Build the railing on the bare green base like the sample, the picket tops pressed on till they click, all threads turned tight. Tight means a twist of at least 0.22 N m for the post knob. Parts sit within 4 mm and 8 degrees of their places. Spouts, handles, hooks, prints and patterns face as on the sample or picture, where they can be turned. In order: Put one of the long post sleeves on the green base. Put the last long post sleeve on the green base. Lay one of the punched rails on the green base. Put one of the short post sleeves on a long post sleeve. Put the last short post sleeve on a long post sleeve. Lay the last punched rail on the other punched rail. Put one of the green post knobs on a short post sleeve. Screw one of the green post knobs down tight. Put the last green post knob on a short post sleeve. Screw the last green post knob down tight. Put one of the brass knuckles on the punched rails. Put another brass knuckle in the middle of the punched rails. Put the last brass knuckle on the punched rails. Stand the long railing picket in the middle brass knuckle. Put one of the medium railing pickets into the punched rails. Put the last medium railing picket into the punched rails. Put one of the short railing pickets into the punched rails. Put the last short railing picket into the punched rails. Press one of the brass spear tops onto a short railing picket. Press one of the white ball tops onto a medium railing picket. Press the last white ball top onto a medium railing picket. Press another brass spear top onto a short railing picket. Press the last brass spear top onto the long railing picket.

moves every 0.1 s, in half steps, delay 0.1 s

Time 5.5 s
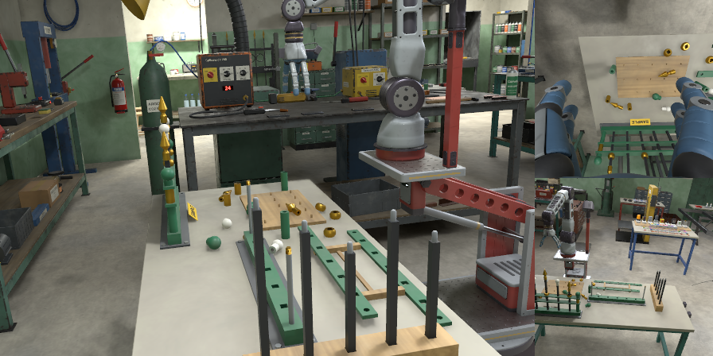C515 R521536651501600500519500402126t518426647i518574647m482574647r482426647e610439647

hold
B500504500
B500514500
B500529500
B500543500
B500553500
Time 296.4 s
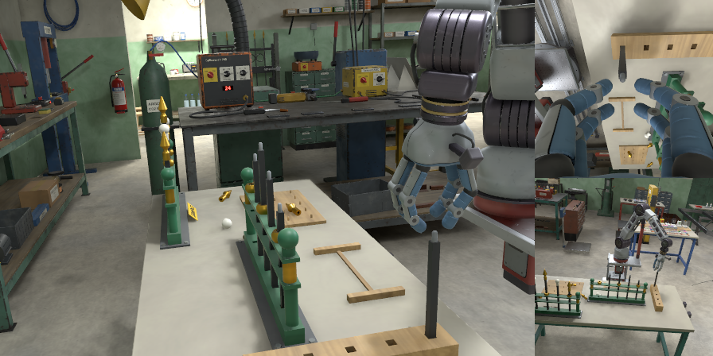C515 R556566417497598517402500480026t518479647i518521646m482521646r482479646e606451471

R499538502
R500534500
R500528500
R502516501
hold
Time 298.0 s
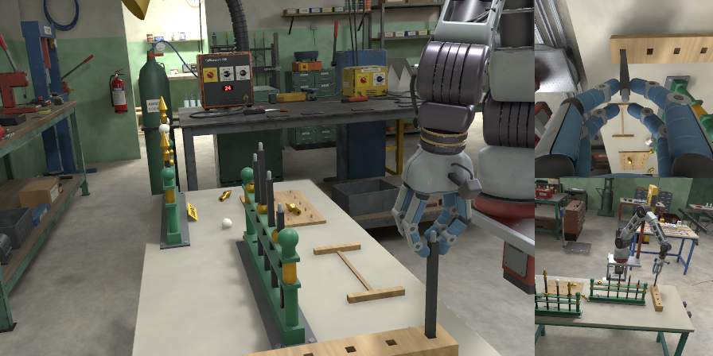C515 R556575418497598517402500480009t518489647i518515647m482511647r482487646e603454467

Rm500495500r500505500
Rm500496500r500505500
Rm500497500r500505500
Rt500502500r500501500
Rt500516493i500479491m500478488r500520489
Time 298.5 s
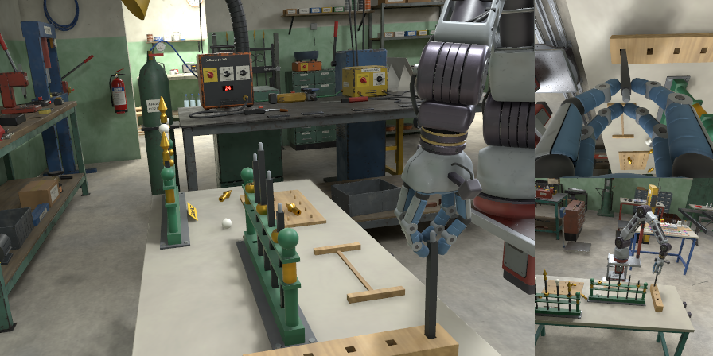C515 R556575418497598517402500480011t518489647i518516646m482506647r482492647e603454467

Rt500529482i500461476m500461471r500538472
Rt500536473i500451461m500453455r500547457
Ri500452462m500454457r500546459
Rt500534475
Rt500533476
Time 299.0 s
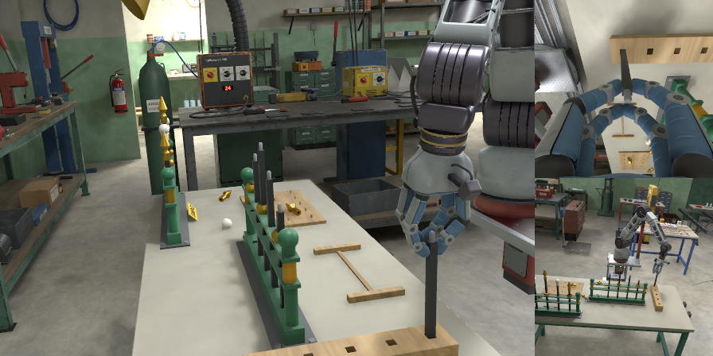C515 R556575418497598518402500480004t518493645i518514645m482503645r482494645e603454467

hold
R500496500
R500480500
R500462500
R500440500
R499422504
R491416516500506500500
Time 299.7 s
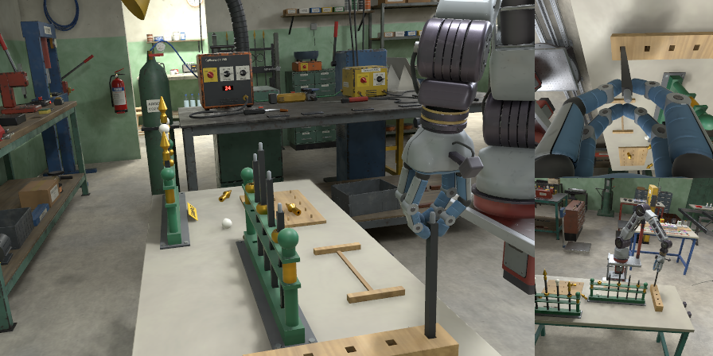C515 R556565418497598517402500480004t518493645i518514645m482503645r482494645e606451470

R482424529498512499500
R477442542498518499500
R472458549498524499500
R464470559497532501500
R458474572497540501500
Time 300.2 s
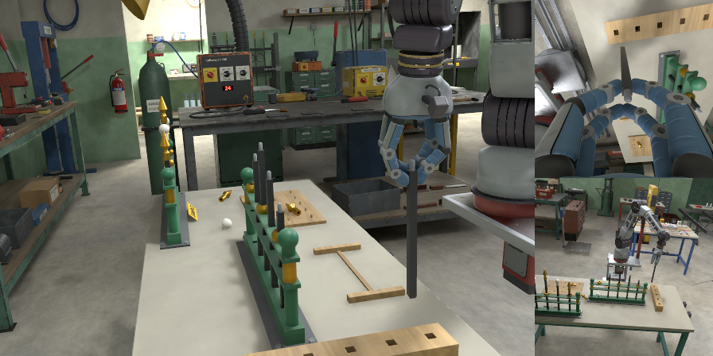C515 R550549428500599516400500496004t518493645i518514645m482503645r482494645e609447480

R454476583497546501500
R451478586497552501500
R451478584497556501500
R453478580498556499500
R454476578500554500500
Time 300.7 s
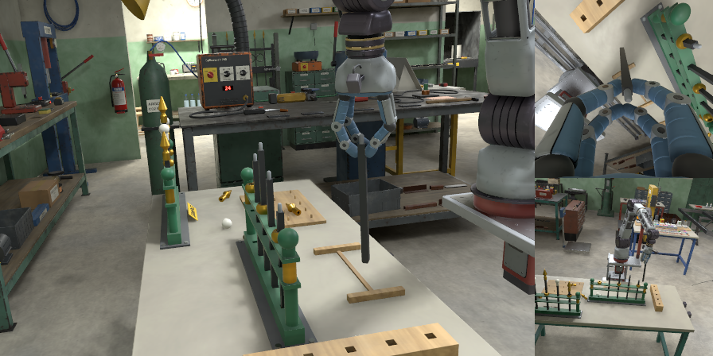C515 R537543450506599512409500542004t518493645i518514645m482503645r482494645e608444491

R454476576501554498500
R454476578501556498500
R450476581501556498500
R449474583503554499500
R448472587503550497500
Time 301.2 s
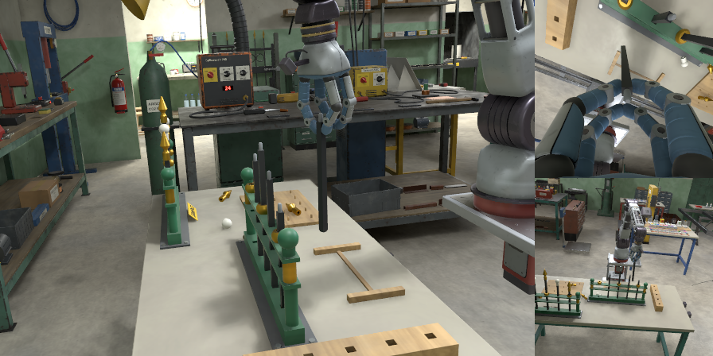C515 R525537472513599507442502582004t518493645i518514645m482503645r482494645e604445497

R446470591503544497500
R443470594503536499500
R442470595503530499500
R441470599503524499500
R441470599503516499500
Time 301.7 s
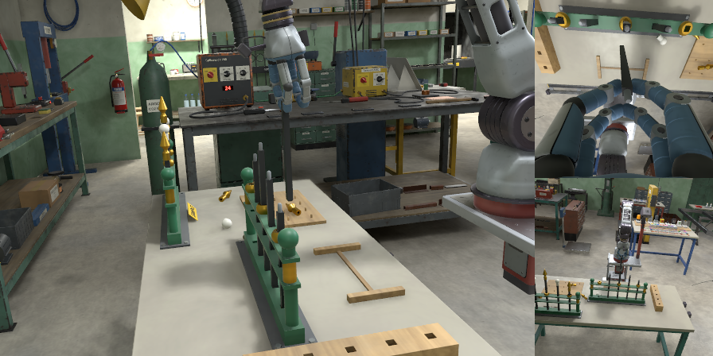C515 R510529497517598503475501597004t518493645i518514645m482503645r482494645e594448504

R442472597503508499500
R446478591502504501500t500533477i500451461
R449486583
R459496570
R467506556
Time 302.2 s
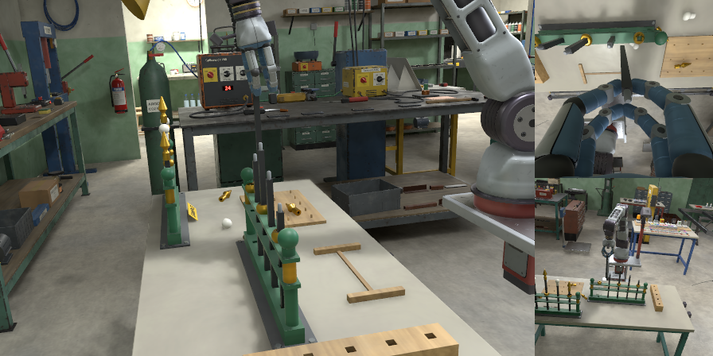C515 R496524522518598503481500598004t518493645i518514645m482503645r482494645e581454512

R475500542
R478496532
R488508519
R496524509500500500500
R499520502
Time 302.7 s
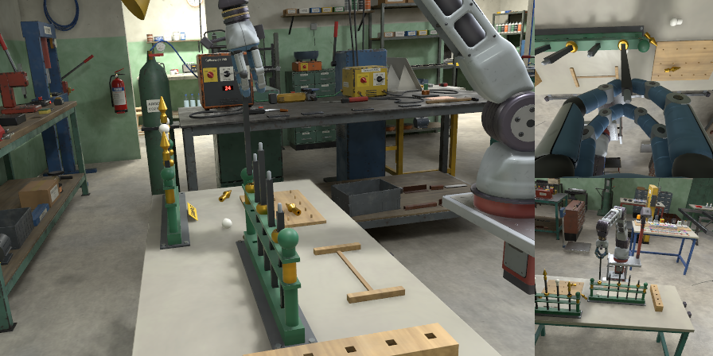C515 R490526531518598503481500598004t518493645i518514645m482503645r482494645e574458517

hold
R501498498
hold
hold
R499502502
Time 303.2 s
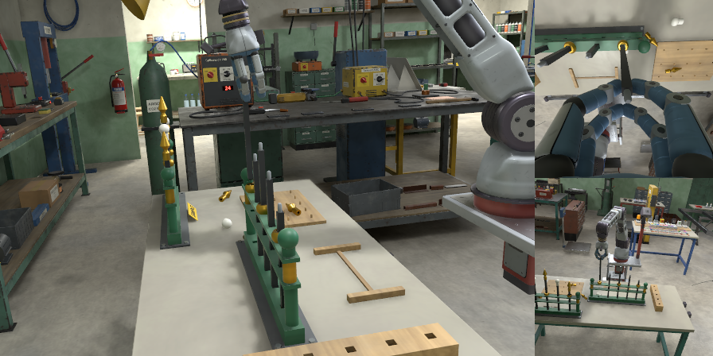C515 R490528531518598503481500598004t518493645i518514645m482503645r482494645e574459517

R497506501
R497508501
R500508500
R499506502
R497506501
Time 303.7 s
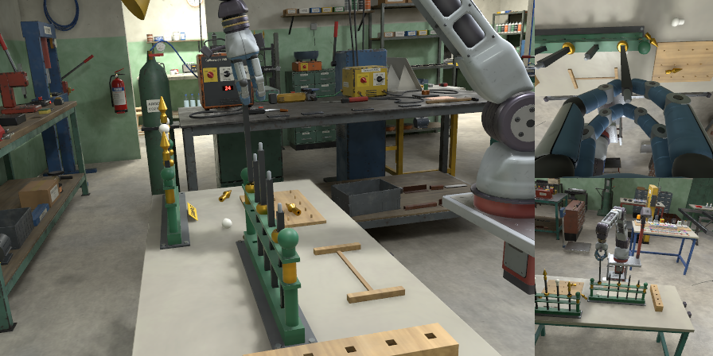C515 R490530531518598503481500598004t518493645i518514645m482503645r482494645e574459517

R497508501
R500510500
R500498500
hold
hold
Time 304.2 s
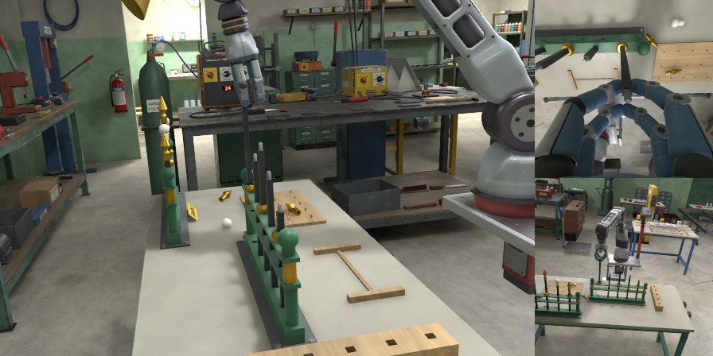C515 R490531532518598503481500598004t518493645i518514645m482503645r482494645e573459517

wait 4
R502498501500496500500
R503496499500494500500
R503494499t501532478i499451460
R502496501500498500500
R502498501
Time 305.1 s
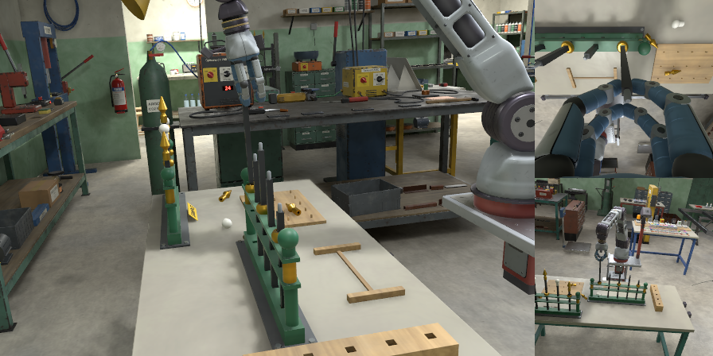C515 R490530531518598504479500598004t518493645i518514645m482503645r482494645e574459517

hold
R503502499
R502506501
R500506500
R500506500
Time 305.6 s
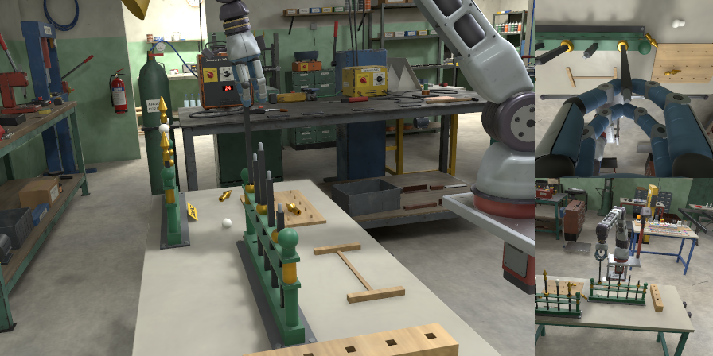C515 R491531532518598504478500598004t519493645i518514645m482503645r482494645e574459517

R500506500
R500506500
R500504500
R500500500499500502500
hold
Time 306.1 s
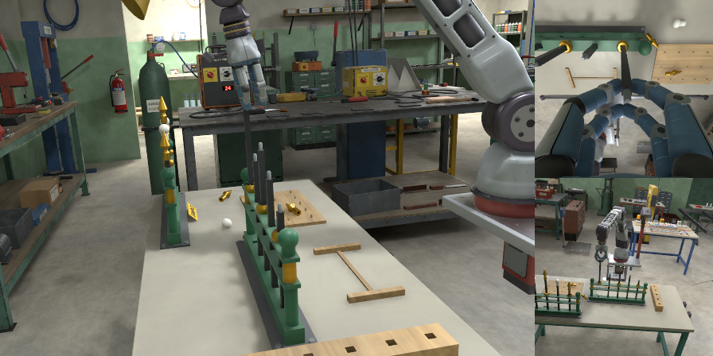C515 R491533532518598504478500598004t519493645i518514645m482503645r482494645e574459517

R500498500
hold
R501500498502502501500
R500504494504506501500
R502506490504508501500
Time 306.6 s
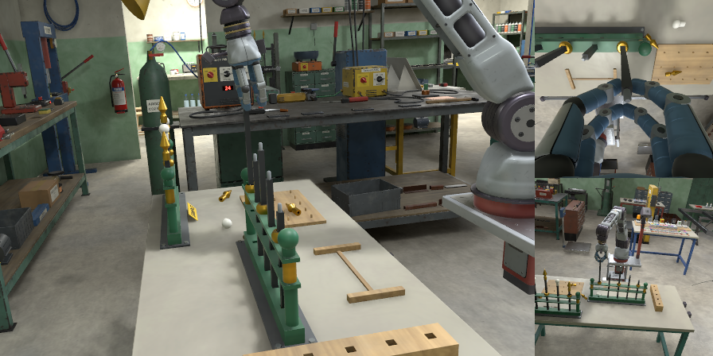C515 R491533531517598504479500598004t519493645i518514645m482503645r482494645e574459517

R501506492504506501500
R501508496
R501510498
R500508500
R500508500
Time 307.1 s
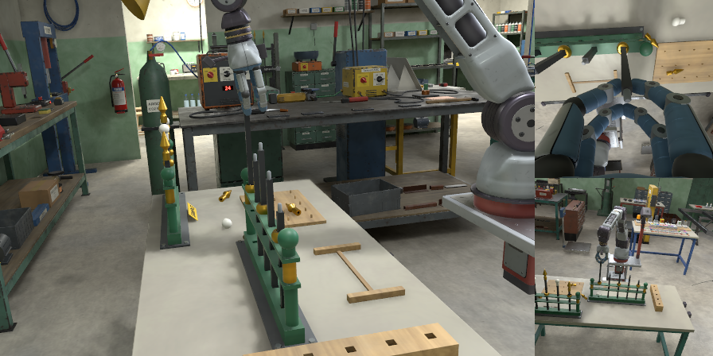C515 R491536530517598506483497598004t519493645i518514645m482503645r482494645e575458516

R500510500
R500508500
hold
hold
R500522500
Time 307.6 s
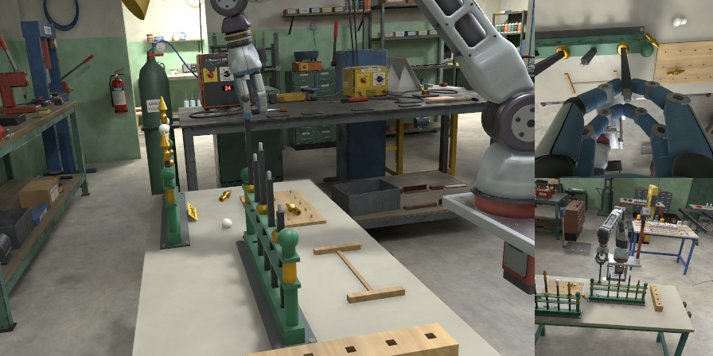C515 R491538530517598506483497598004t519493645i518514645m482503645r482494645e574458516

R500544500
R500560500
R500562500500500500500
R500564500
R500564500
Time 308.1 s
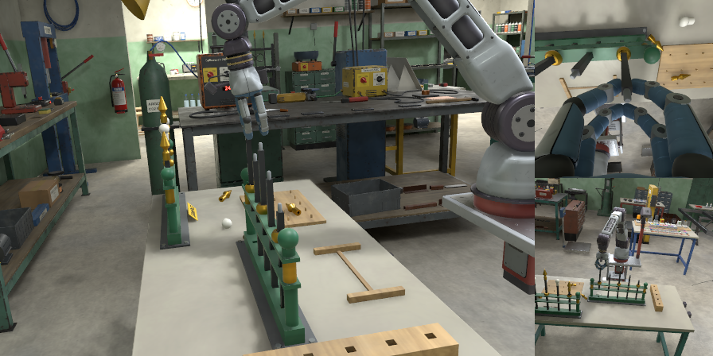C515 R491551530517598506483497598004t519493645i518514645m482503645r482494645e572460516

R500560500
R500554500
R500544500
R500534500
R500518500
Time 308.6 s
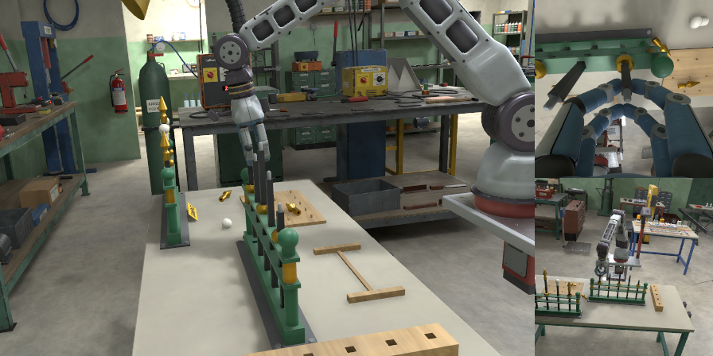C515 R491566530517598506483497598004t519493645i518514645m482503645r482494645e567464516

hold
hold
Rt499532478i501451459
hold
R500502500
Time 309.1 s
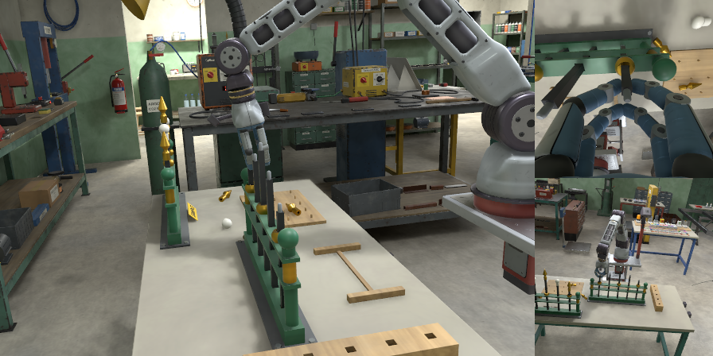C515 R491568530517598506483497598004t518493645i518514645m482503645r482494645e566465516

R500506500
R500510500
R500510500
R500510500
R500510500
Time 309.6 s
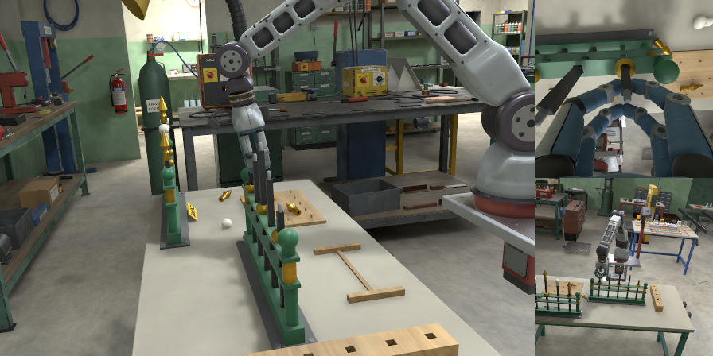C515 R491570530517598506483497598004t518493645i518514645m482503645r482494645e566465516

R500510500
R500510500
R500508500
R500508500
R500510500
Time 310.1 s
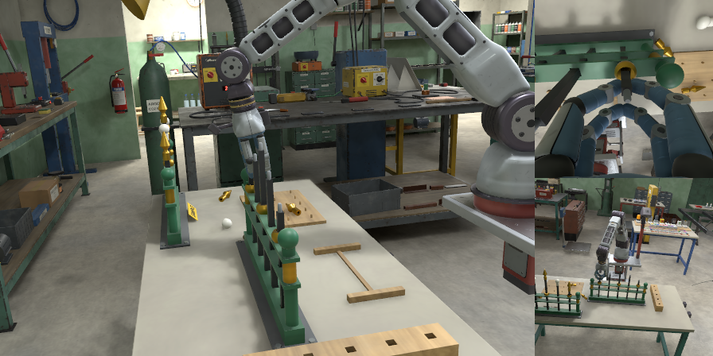C515 R491573530517598506483497598004t518493645i518514645m482503645r482494645e565466517

R500510500
R500508500
hold
R500498500
hold
hold
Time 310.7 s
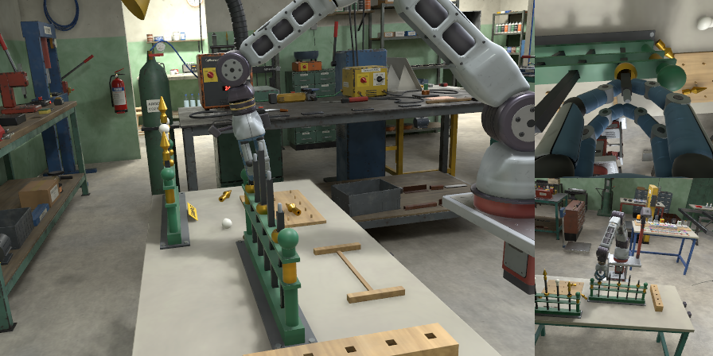C515 R491575530517598506483497598004t518493645i518514645m482503645r482494645e564466517

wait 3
R500502500t501526484i501458470m500461468r500539470
Rt500511495i500481492m500483491r500517491
Rt500499500i500499500m500499500r500501500
Ri500501500m500501500r500499500
hold
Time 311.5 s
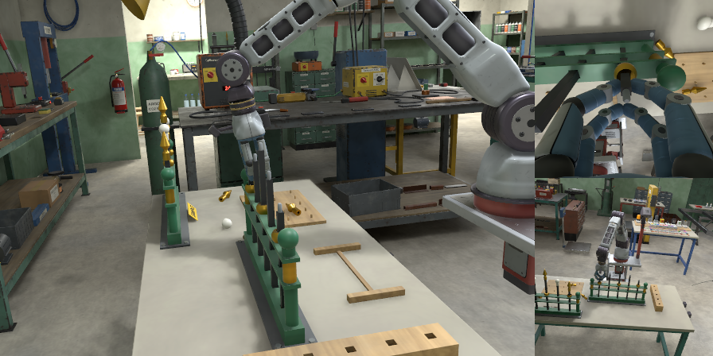C515 R491574530517598506483497598008t518491646i518515646m482505646r482493646e564466517

Rt500500499m500500499r500500499
Rt500498499i500501499m500501499r500499499
Rt500493500i500506500m500507500r500493500
R500500500t500488500i500512500m500514500r500489500
Rt500490501i500510501r500489501
Rt500495501i500505501m500510501
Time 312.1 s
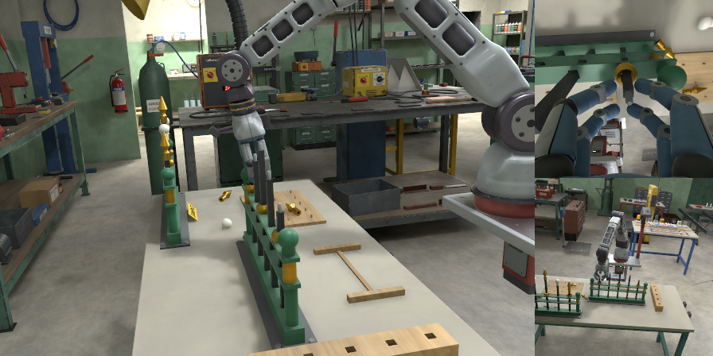C515 R491575530517598506483497598025t518482646i518523646m482514646r482485646e564467517

Ri500500501
R500498500i500498500
R500480500i500497500m500501500
R500460500i500497500
R500440500i500497500
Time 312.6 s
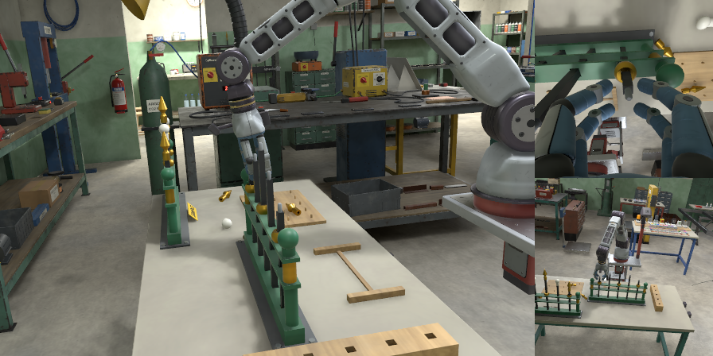C515 R491572530517598506483497598029t518479647i518524646m482521647r482480646e565466517

R500428500i500497500
R500434500
R500448500
R500472500
hold
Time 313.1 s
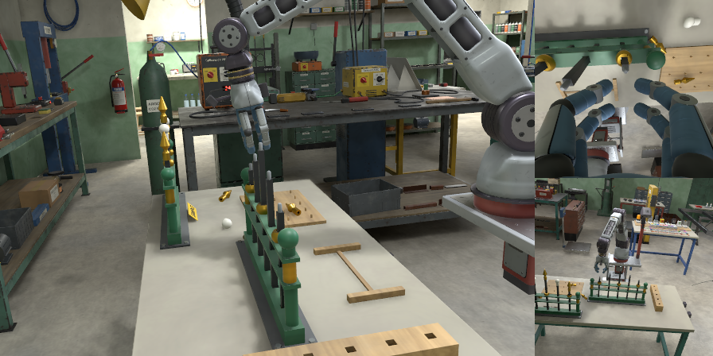C515 R491556530517598506483497598026t518479647i518521646m482521647r482480646e570462516

R500500500
hold
hold
B500496500
B500489500
B500479500
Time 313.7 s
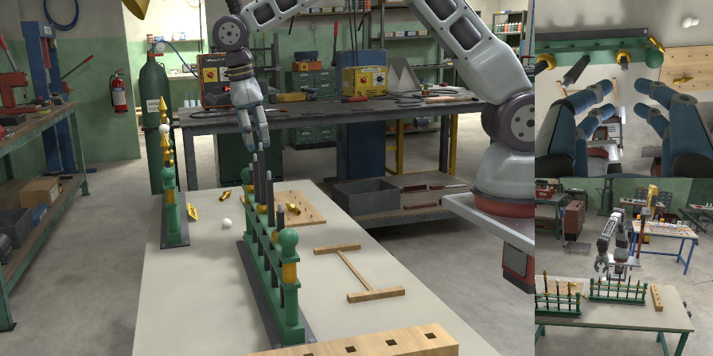C515 R491556531517598506483497598026t518479647i518521646m482521647r482480646e570461516

B500471501
B500462501
B500455501
B500448500
B499443501
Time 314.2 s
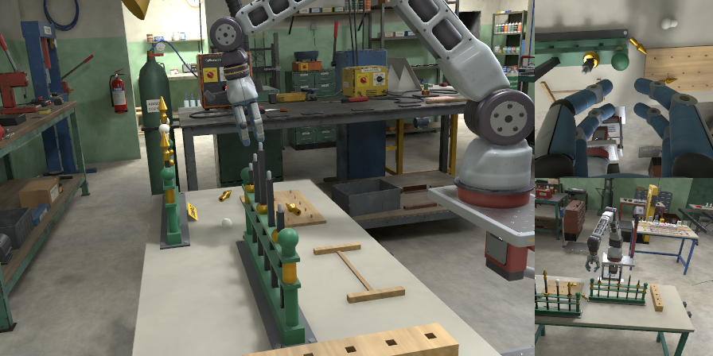C515 R487556549517598506482497598026t518479647i518521646m482521647r482480646e567461533

B499438501
B500435501
B500432501
B499430501
B499429501
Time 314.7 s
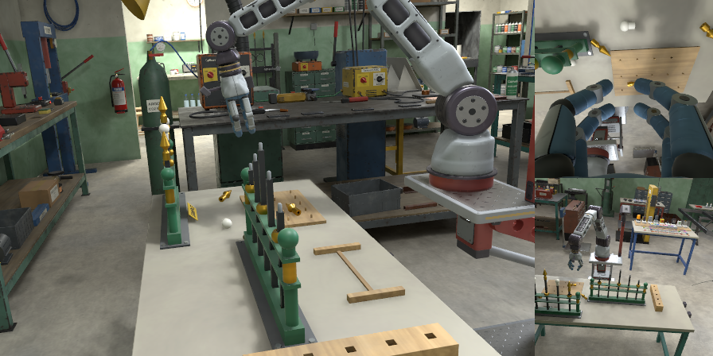C515 R480556583517598506482497598026t518479647i518521646m482521647r482480646e560461565

B500430501
B499432502
B499435501
B500439501
B499444501
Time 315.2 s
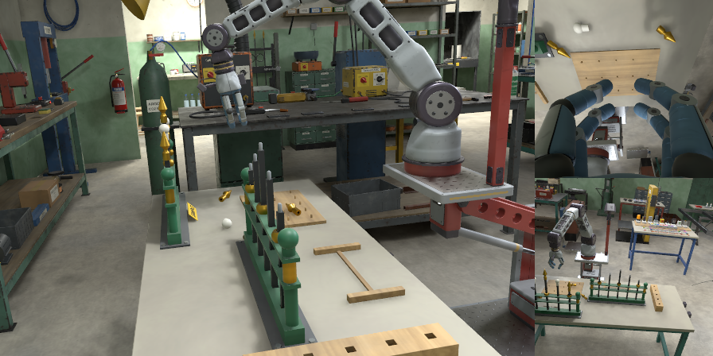C515 R473556618517598506482497598026t518479647i518521646m482521647r482480646e553461602

B499450501
B499456501
B499464501
B500472500
B500481500
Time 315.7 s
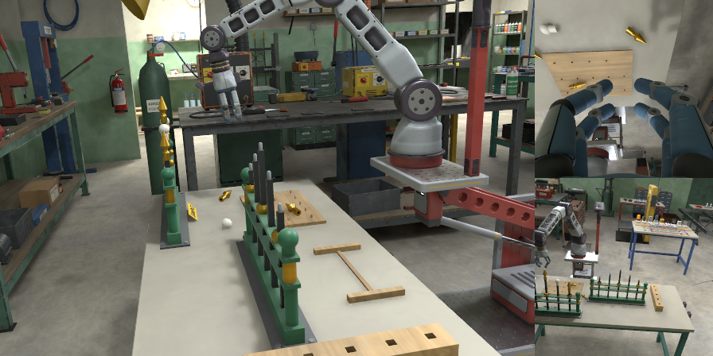C515 R469556641517598506481497598026t518479647i518521646m482521647r482480646e549461627

B500489500
hold
hold
hold
hold
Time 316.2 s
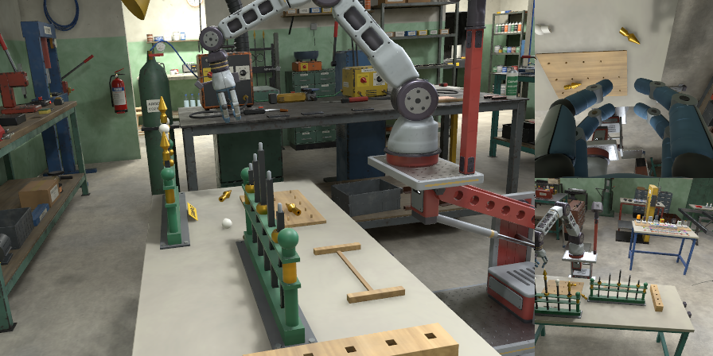C515 R468556645517598506481497598026t518479647i518521646m482521647r482480646e547461632

hold
R495524502500492500500t500497500i500503500m500503500r500496500
R490550504497482501500t500493500i500507500m500507500r500493500
R483580506497466503500r500493500
R479598509495450502500
R479606509495438502500
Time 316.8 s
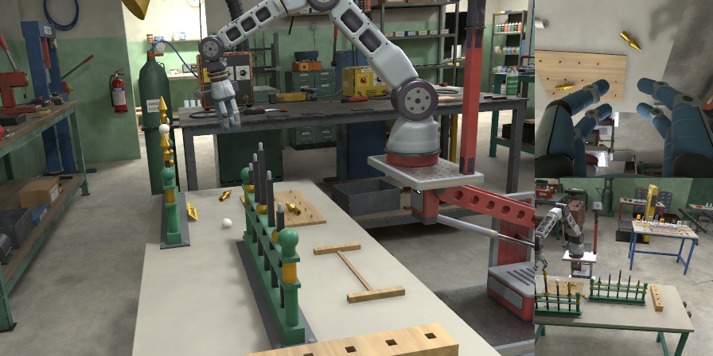C515 R466565646515599507468499595036t518473647i518526646m482526647r482474646e544464633

R481602510495432502500
R480598507497430503500
R479604509497432503500
R480604507499442504500
R482602508499454502500
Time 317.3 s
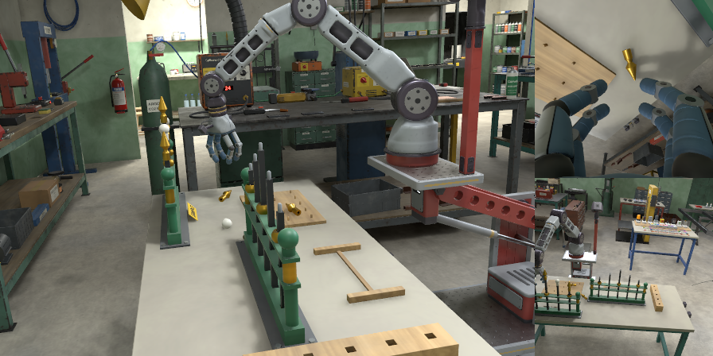C515 R460594648509599509419502559040t518472647i518528646m482528647r482472646e532475634

R490582504499474502500
R495556502499490502500
R498526499
R500510500
hold
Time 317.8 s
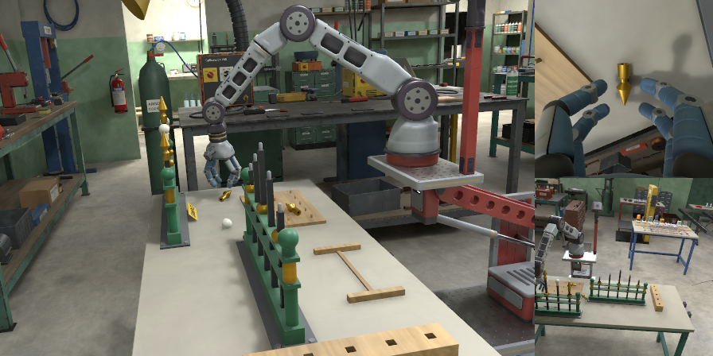C515 R458613649506599510408501539040t518472647i518528646m482528647r482472646e525486635

hold
R498514499500502500500
R498530499
R497538501
R499536502
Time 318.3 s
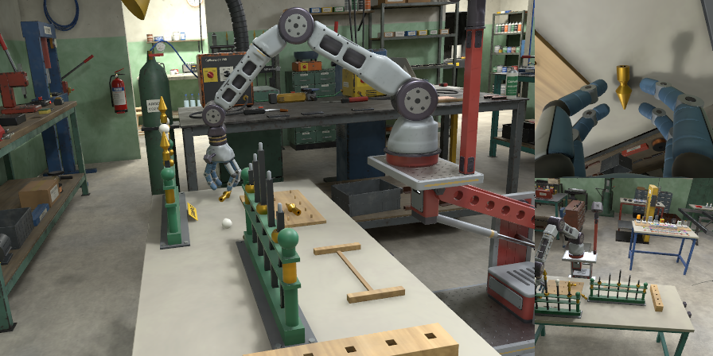C515 R458616649506599510408501540040t518472647i518528646m482528647r482472646e523488635

R500534500
R500528500
R500518500
R500506500
hold
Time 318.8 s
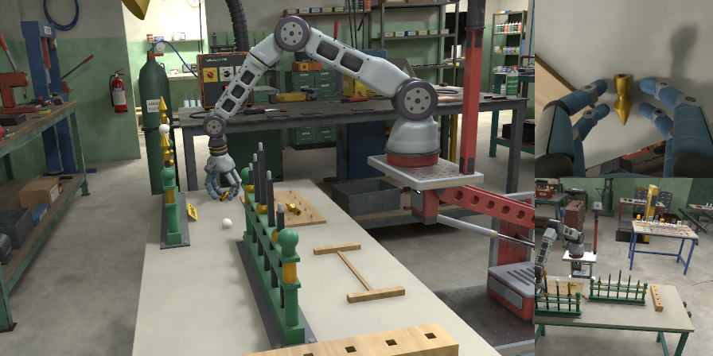C515 R458624649506599510408501540040t518472647i518528646m482528647r482472646e520493635

Rt500502500i500498500m500498500r500501500
Rt500505500i500495500m500495500r500505500
Rm500495500
Rt500505500i500495500m500495500r500505500
Rt500505500i500495500m500495500r500505500
Rt500505500i500495500m500495500r500505500
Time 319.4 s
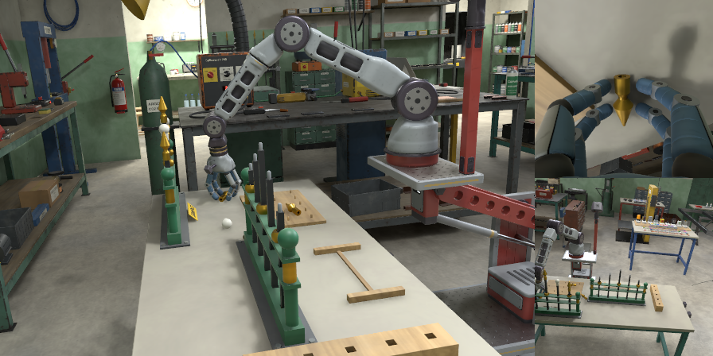C515 R458624649505599510408501540028t518478647i518523646m482523647r482477646e520493635

Rt500505500i500495500m500495500r500505500
Rt500505500i500495500m500495500r500505500
Rt500505500i500495500m500495500r500505500
Rt501505500i500495500m500499500r500499500
Rt501504498i500495498m500493497r500505498
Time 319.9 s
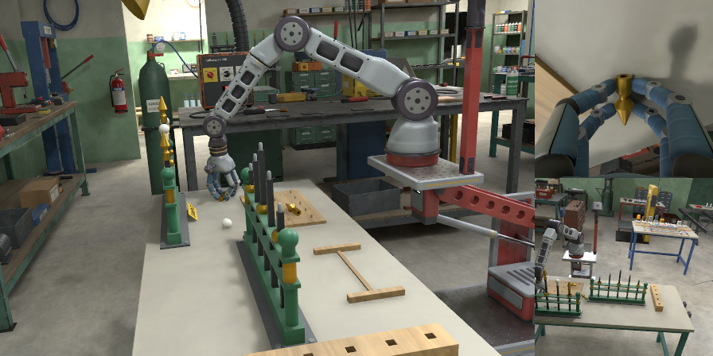C515 R458624649505599510408501540016t518485647i518517647m482518647r482482647e520493635

Rt500511495i500484493m500482492r500517493
Rt500518491i500474487m500472487r500528487
Rt500520490i500472485m500471485r500530485
Rm500472486r500529486
Ri500473486
hold
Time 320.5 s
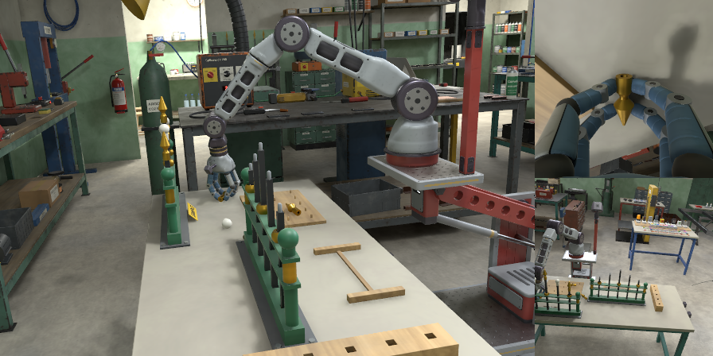C515 R458624649505599510408501540012t519486646i518515646m482516646r482484646e520493635

Rm500472486
hold
R500494500
R500472500
R501446496502500501500
R506418474508492501500
R513400451514482501500
R518392434521474502500
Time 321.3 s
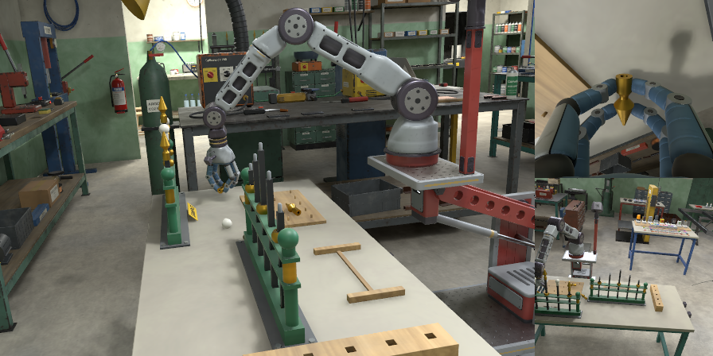C515 R458614648505599513407499538012t519486646i518515646m482516646r482484646e525485633

R519394426525468502500
R521396420532464502500
R523396421537462504500
R523398421542462508500
R523402416546460510500
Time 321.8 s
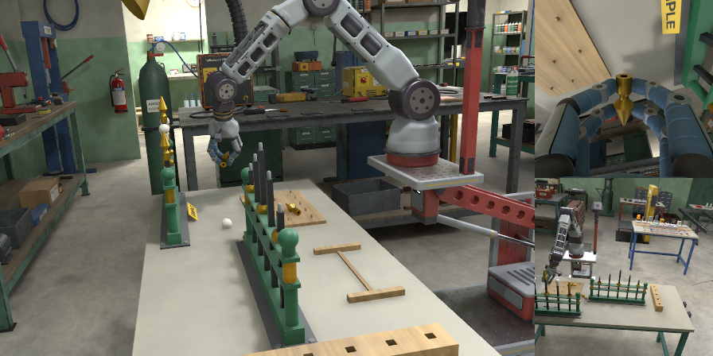C515 R463585629494592538401491507012t519486646i518515646m482516646r482484646e541467615

R526410409549456511500
R528422403550454514500
R530436398549452518500
R532452394548450519500
R533466390548450521500
